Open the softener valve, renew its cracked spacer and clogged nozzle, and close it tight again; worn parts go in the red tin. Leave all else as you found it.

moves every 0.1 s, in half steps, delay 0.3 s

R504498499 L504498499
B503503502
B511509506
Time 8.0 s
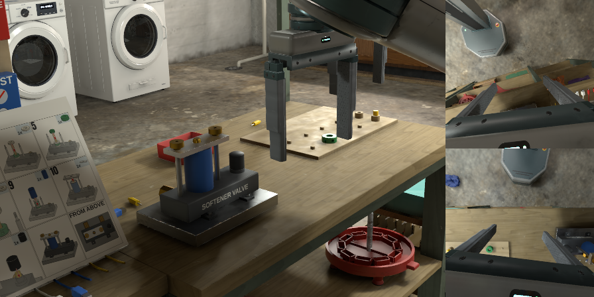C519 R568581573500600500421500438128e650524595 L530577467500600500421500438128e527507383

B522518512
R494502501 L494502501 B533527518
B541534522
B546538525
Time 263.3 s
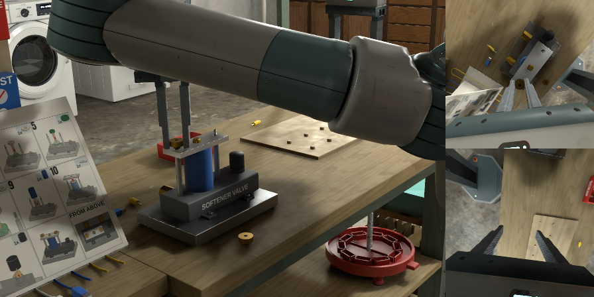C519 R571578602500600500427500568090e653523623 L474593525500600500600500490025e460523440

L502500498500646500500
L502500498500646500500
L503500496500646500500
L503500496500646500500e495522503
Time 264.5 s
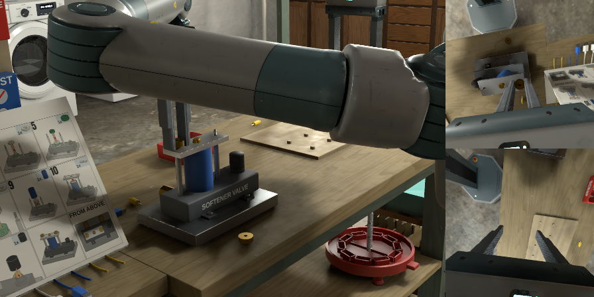C519 R571578602500600500427500568090e653523623 L474593525500600500423500436025e458532441

hold
hold
hold
hold
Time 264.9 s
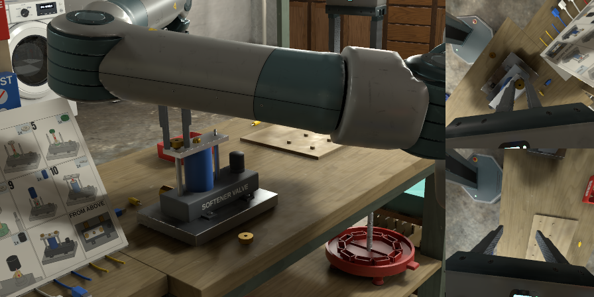C519 R571578602500600500427500568090e653522623 L474593525500600500400500491025e457534441

L501498496500500500513
hold
hold
hold
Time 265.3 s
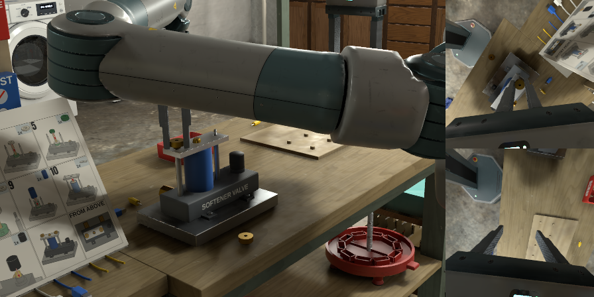C519 R571578602500600500427500568090e653522623 L474593525500600500400500495025e457534441

L502498500500496500500
L502498500500482500500
L502498500500462500500
L500498498500426500500
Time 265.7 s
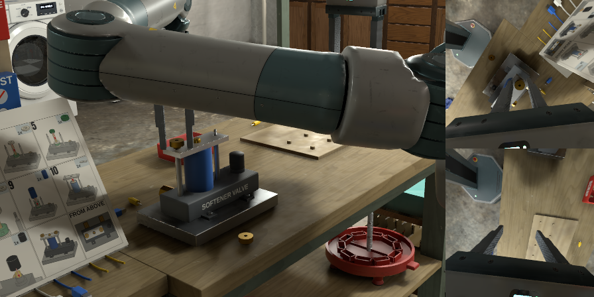C519 R571578602500600500427500568090e653522623 L474593524500600500400500495038e457534441

L500498498500392500500e502488500
L500498498500366500500
L502498498500354500500
L502500498500348500500e504482501
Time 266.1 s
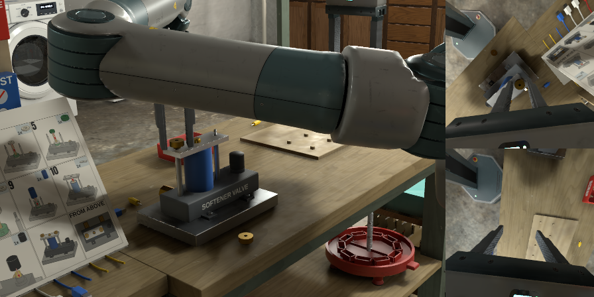C519 R571578602500600500427500568090e653522623 L474593525500600500404500472038e457534441

L500498498500346500500
L500498498500346500500
L500498498502346498500e504480499
L502498498502346500500
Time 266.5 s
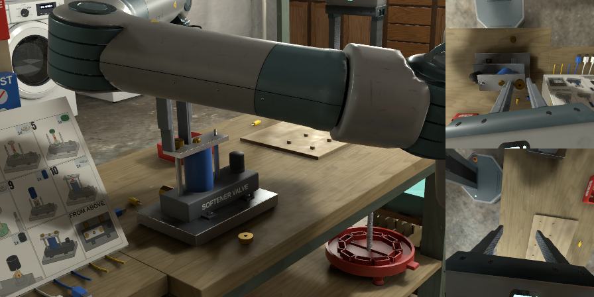C519 R571578602500600500427500568090e653522623 L474593525500600499451499413038e458531441

L503498496500346500500
L502498498500346500500
L500498498500348500500e506480501
L500498498500348500500
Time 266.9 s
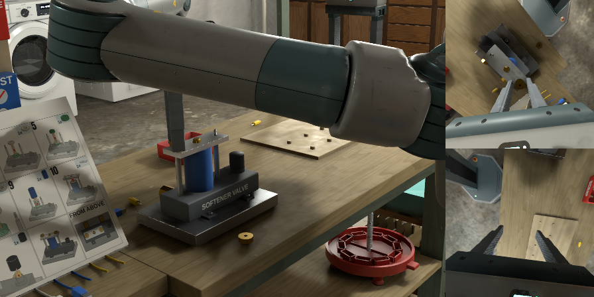C519 R571578602500600500427500568090e653522623 L474593525500600500531500405038e458528441

L500498498500348500500
L500498498500346500500e506476499
L502498498502346500500
L502498498502346500500
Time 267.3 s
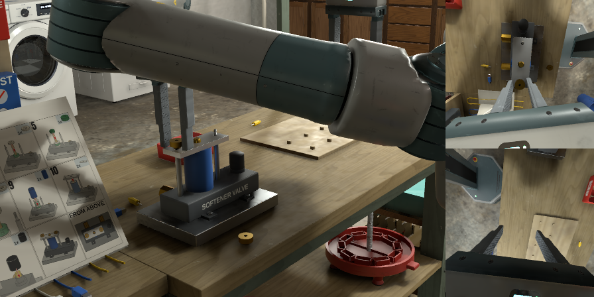C519 R571578602500600500427500568090e653523623 L474593525500600500591500457038e459525441

L502498498500346500500e508474501
L500498498500346500500
L500498498500346500500
L500498498500348500500e511472506
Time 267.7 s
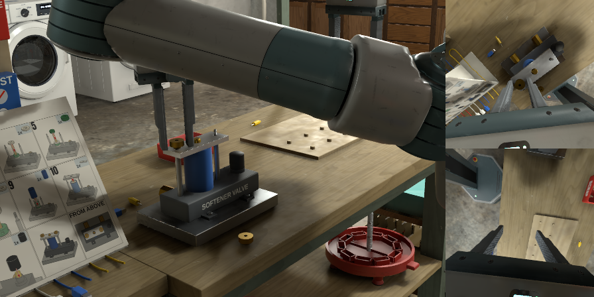C519 R571578602500600500427500568090e653522623 L474593525500600500593500538038e460521440

L500498498500348500500
L502498498500346500500
L500498498500346500500
L500498498500346500500e513468508
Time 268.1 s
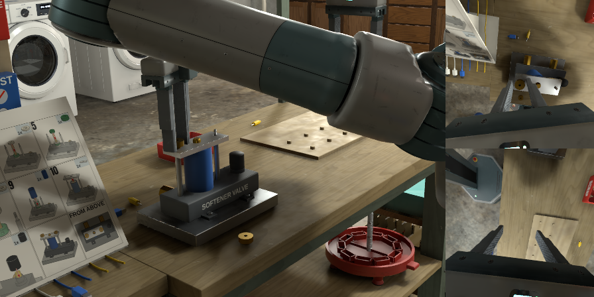C519 R571578602500600500427500568090e653523623 L474593525500600500535500593038e462517440

L500498498500354500500
L502498498500392500500
L502498498
hold
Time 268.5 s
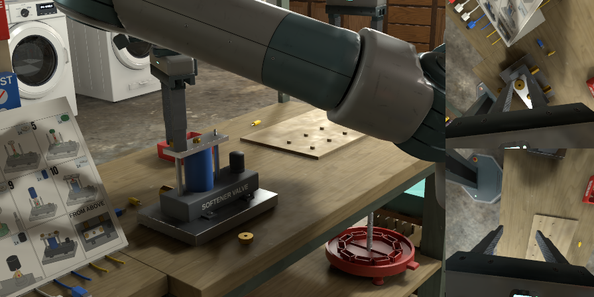C519 R571578602500600500427500568090e653523623 L474593525500600500455500590038e463512441

L501498496500492500462
hold
L500498498
hold
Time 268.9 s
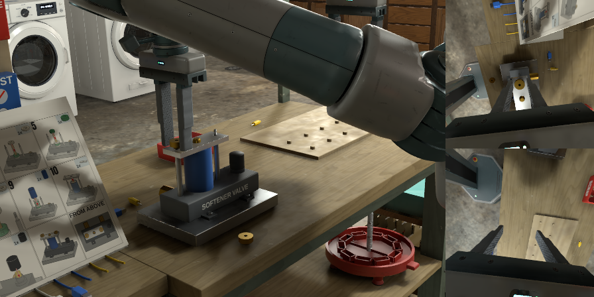C519 R571578602500600500427500568090e653522623 L474593525500600500426500568035e465509441

L500498498500502500500
L500498498500516500500
L500500498500536500500
L500500498500574500500
L500500498500610500500
L500500498500636500500e488530500
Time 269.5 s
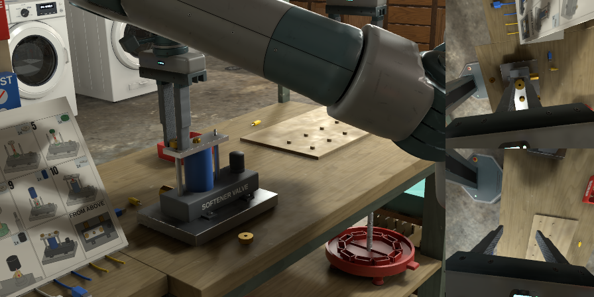C519 R571578602500600500427500568090e653522623 L474593525500600500427500568025e465509441

L500500498500648500500
L500500498500650500500
L500500498500652500500
L500500498500652500500e489530502
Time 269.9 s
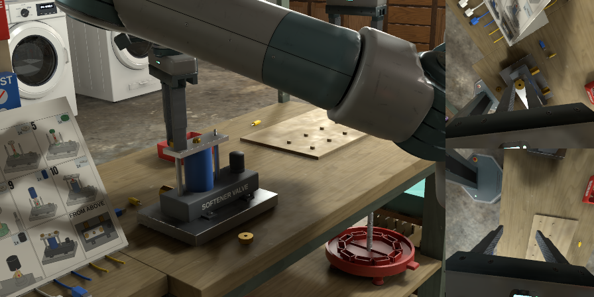C519 R571578602500600500427500568090e653522623 L474593525500600500468500595025e463512441

L500500498500654500500
L500500498500654500500
L500500498500654500500e491526502
L500500498502654500500
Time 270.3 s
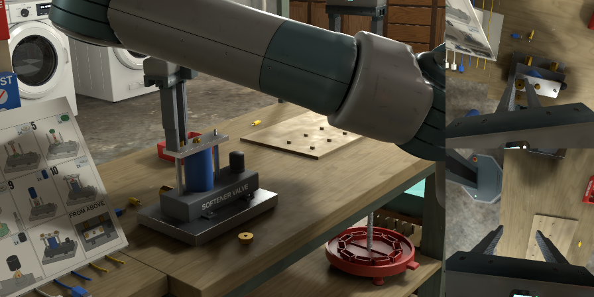C519 R571578602500600500427500568090e653523623 L474593525500600500546500589025e461517440

L500500498502654500500
L500500498502654500500
L500498498500654500500e493526503
L500498498500652500500
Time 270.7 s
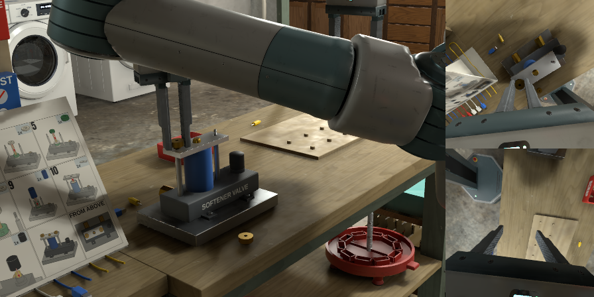C519 R571578602500600500427500568090e653522623 L474593525500600500596500526025e460521440

L502498498500652500500e495520505
L502498498500652500500
L502498498500654500500
L502498498500654500500e495522505
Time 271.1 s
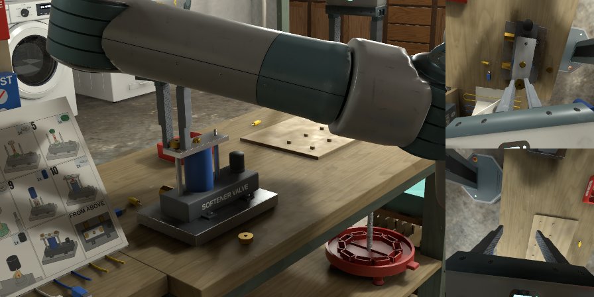C519 R571578602500600500427500568090e653523623 L474593525500600500585500447025e459525440

L502498498500654500500
L502498498500654500500
L502498498500654500500e497518506
L502498498500654500500
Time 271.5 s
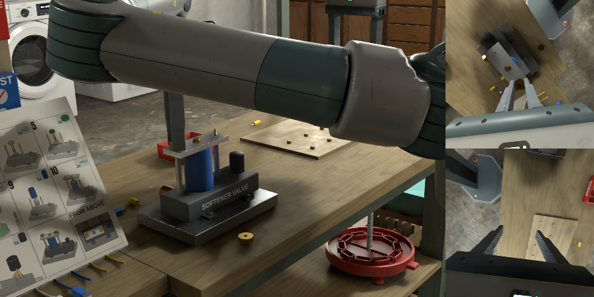C519 R571578602500600500427500568090e653522623 L474593525500600500519500402025e458528441

L502498498500654500500
L500498498500654500500e497518506
L501498496500646500500
L501498496500608500500
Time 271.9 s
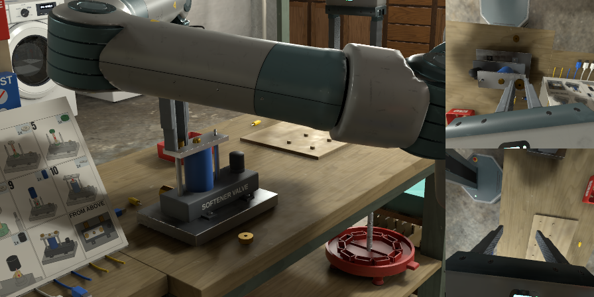C519 R571578602500600500427500568090e653522623 L474593525500600500441500419025e458531441

hold
hold
L500498498500510500500
hold
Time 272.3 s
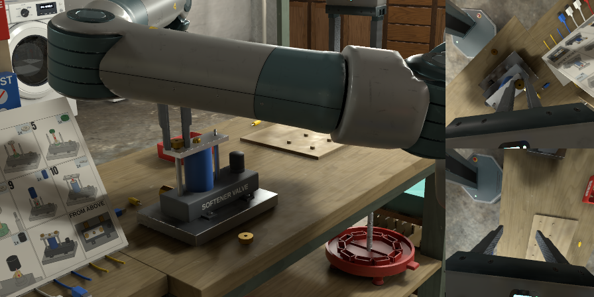C519 R571578602500600500427500568090e653522623 L474593525500600500401500483025e457534441

hold
hold
L501498496500500500513
hold
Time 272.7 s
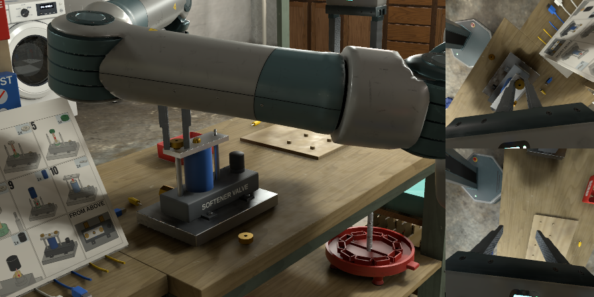C519 R572578602500600500427500568090e653522623 L474593525500600500400500495025e457534441

hold
L502498498
L502498498500492500500
L502498498500456500500
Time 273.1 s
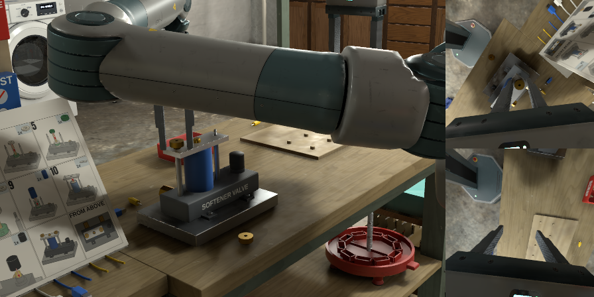C519 R571578602500600500427500568090e653522623 L474593525500600500400500495038e457534441

L502498498500414500500e502490500
L500498498500380500500
L502498498500362500500
L502498498500356500500e504484503
